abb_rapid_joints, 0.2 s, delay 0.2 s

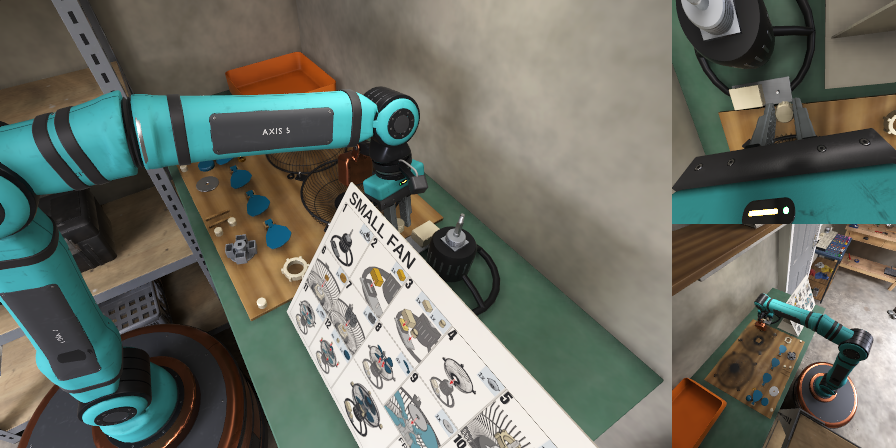R joints 9 7 95 -14 75 -101, 722 -159 88, 3 -25 -97, -99 -10 0, 24. Base. Camera 385 -523 637, 31 59 -74, 86 -51 -5
MoveAbsJ [9.0,6.6,95.1,-14.4,74.8,-101.4], vmax, fine, tool0;
g_MoveTo 23.7;
Set_base [0.0,0.0,0.0];

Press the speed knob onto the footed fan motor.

MoveAbsJ [10.4,8.9,95.4,-15.4,72.6,-98.3], vmax, fine, tool0;
g_MoveTo 0.2;
Set_base [0.0,0.2,0.0];
